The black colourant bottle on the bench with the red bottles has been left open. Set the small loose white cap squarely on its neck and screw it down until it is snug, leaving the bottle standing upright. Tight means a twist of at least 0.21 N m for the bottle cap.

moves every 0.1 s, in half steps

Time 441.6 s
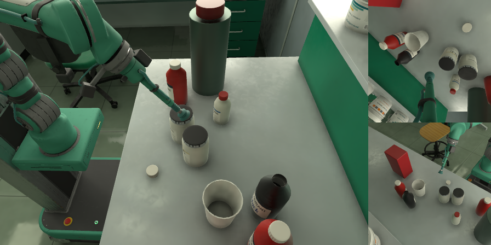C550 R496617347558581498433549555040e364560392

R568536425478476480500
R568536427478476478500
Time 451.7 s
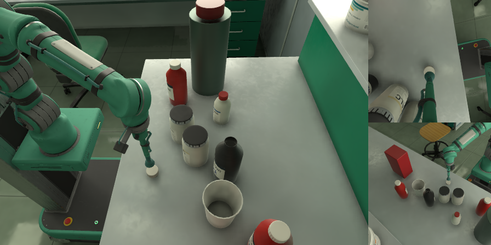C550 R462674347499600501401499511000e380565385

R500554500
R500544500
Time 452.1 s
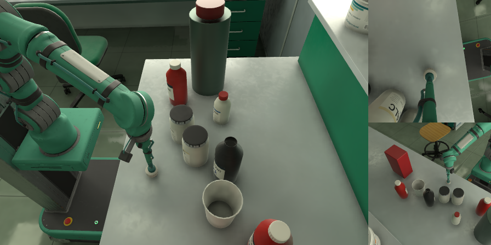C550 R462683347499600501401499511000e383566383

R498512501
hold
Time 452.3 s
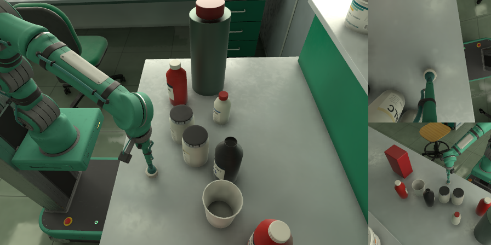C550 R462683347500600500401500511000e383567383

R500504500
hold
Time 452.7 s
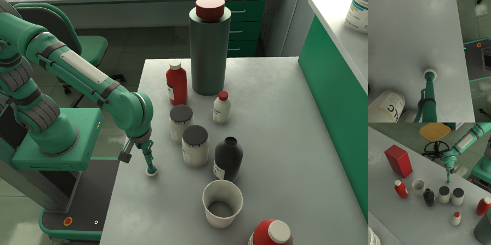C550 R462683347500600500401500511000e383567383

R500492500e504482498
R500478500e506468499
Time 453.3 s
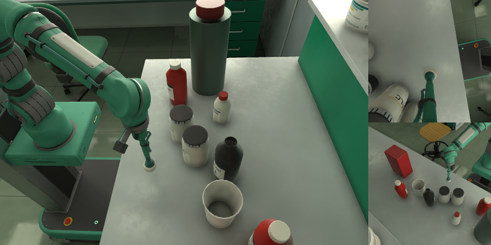C550 R462671347500600500401500511000e383555383

R502450499e498456501
R500454500e500456500
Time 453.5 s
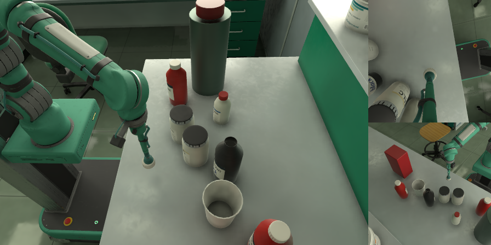C550 R462665347500600500401500511000e383550383

R500458500e500456500
R502456499e500456500
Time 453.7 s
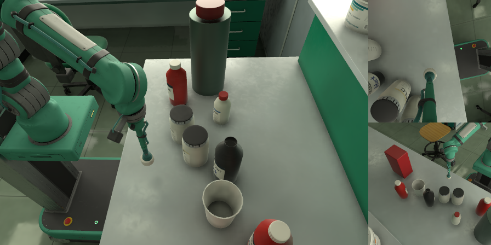C550 R462661347500600500401500511000e383545383

R502456499e500456500
R502456499e500456500
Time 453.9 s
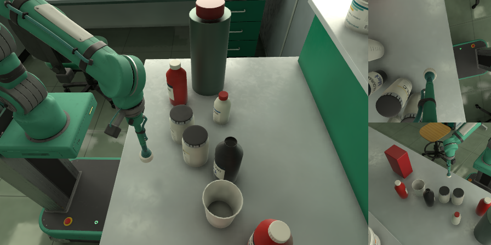C550 R462655347500600500401500511000e383540383

R502458499e502458499
R502460499e502458499
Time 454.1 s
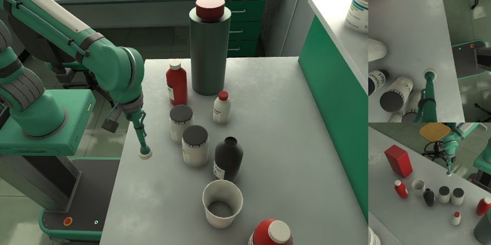C550 R462651347500600500401500511000e383535383

R500462500e502458499
R500470500e504460498
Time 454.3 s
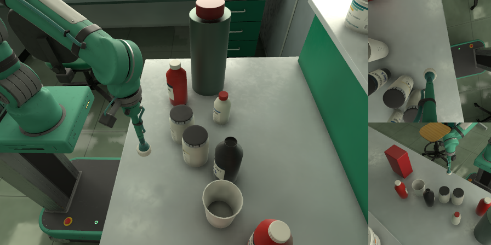C550 R462647347500600500401500511000e383531383

R502482499e504474498
hold
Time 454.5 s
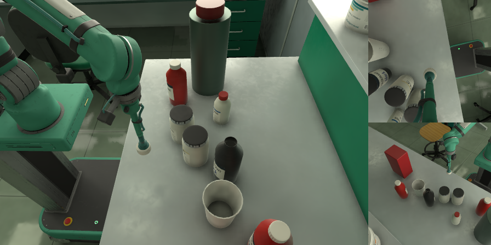C550 R462646347500600500401500511000e384527383

hold
hold
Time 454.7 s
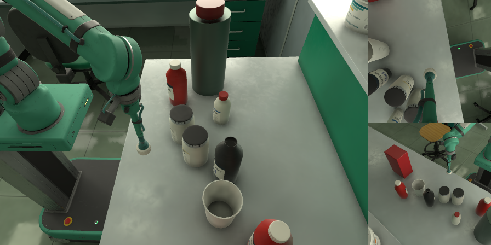C550 R462646347500600500401500511000e384527383

hold
hold
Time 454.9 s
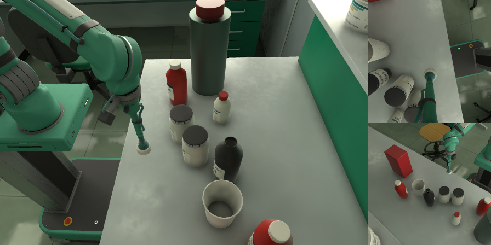C550 R462646347500600500401500511000e384527383

R511476499498498501500
R524454499498494501500
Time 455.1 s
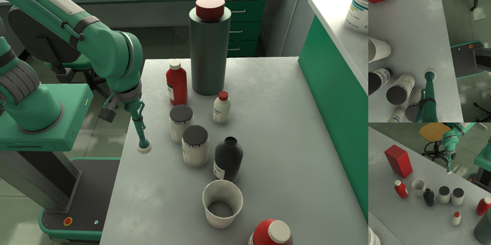C550 R463644347500600500401500510000e383527383

R551446499500486500500
R578450494501482502500
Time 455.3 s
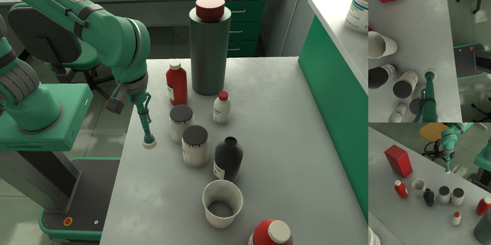C550 R470636346500600500400500503000e385527383

R595458492501480502500
R600470494500478500500
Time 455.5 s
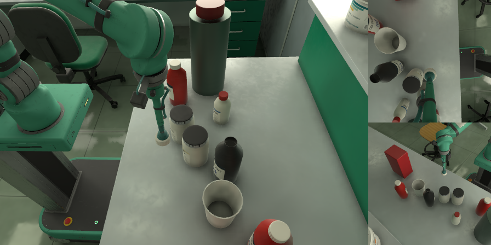C550 R481632346498600500400498495000e393530380

R603476495499478498500
R602480493499480498500
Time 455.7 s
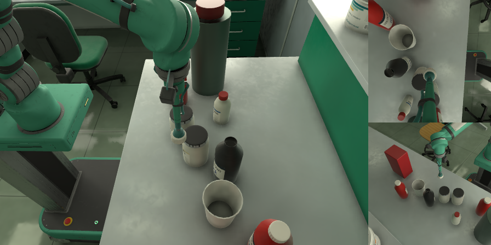C550 R492629345498600500401498487000e402535378

R596484494499482498500
R589488493499482498500
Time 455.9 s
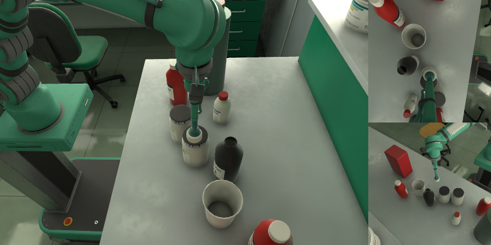C550 R502628344498600500402498480000e411541376

R578492494498486496500
R563498495499490498500
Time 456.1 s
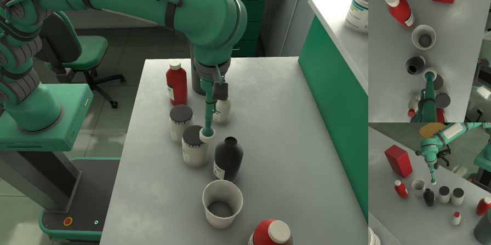C550 R510627344499600500403499475000e419547375

R539500498
R517502498
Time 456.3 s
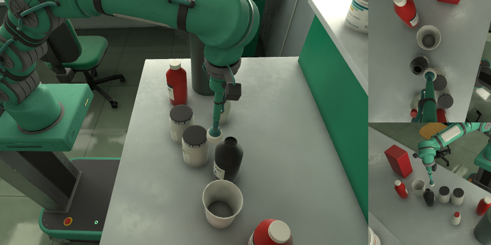C550 R514628344499600500403499474000e423551374

hold
R500498500499500498500
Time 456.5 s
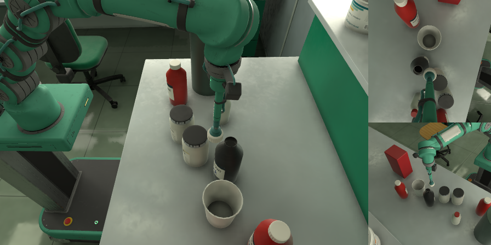C550 R514627344499600500403499474000e423552374

hold
hold
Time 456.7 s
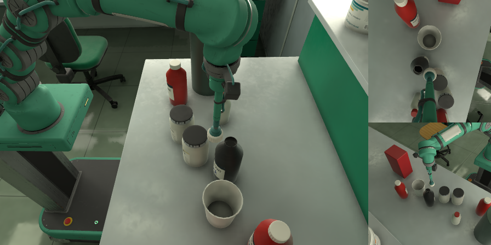C550 R514627344500600500403500474000e423551374

R511502499
R529506499
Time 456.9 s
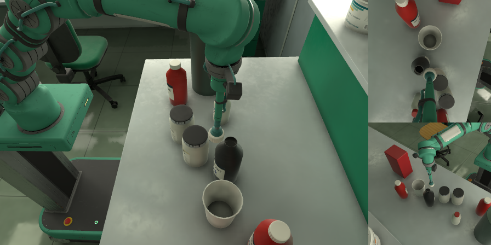C550 R515628344500600500403500474000e424552374

R540512500
R544514498
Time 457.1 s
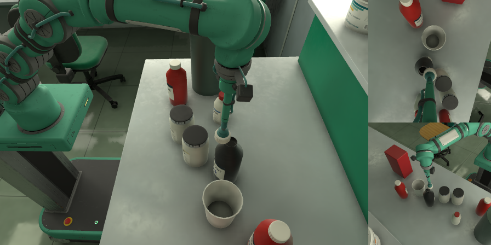C550 R520629344499600500403499474000e428557373

R538512499499500498500
R527512500
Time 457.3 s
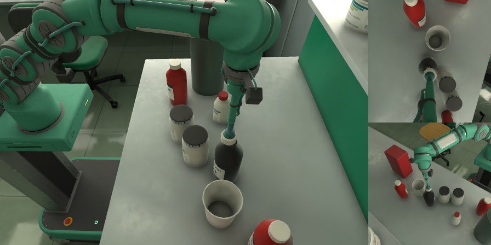C550 R524631343500600500403500474000e432562372

R515510499
R506510499
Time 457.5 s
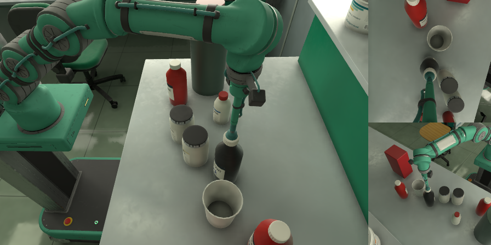C550 R525632343500600500403500474000e434564372

R503510501
R502508499
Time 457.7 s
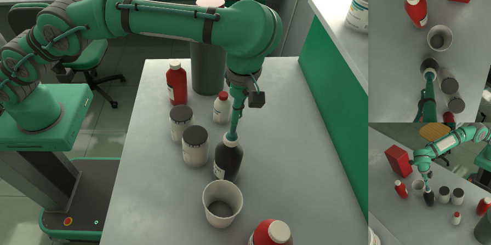C550 R525633343500600500403500474000e434564372

R502510499
R500512500
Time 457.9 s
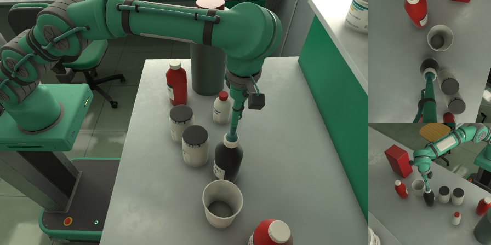C550 R525634343500600500403500474000e434564372

R500514500
R500514500
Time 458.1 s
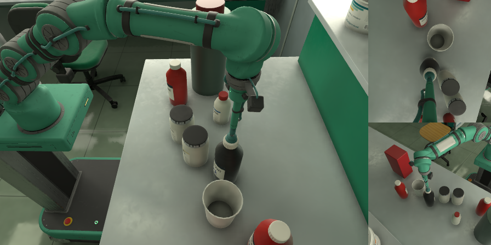C550 R525636343500600500403500474000e433564372

R502512499
hold
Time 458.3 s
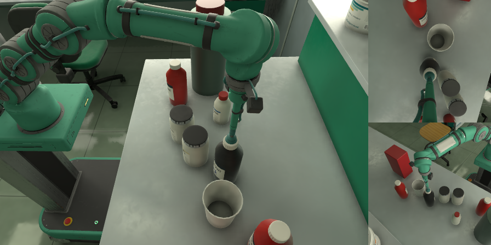C550 R525636343500600500403500474000e433564372

hold
R502504499500504500500
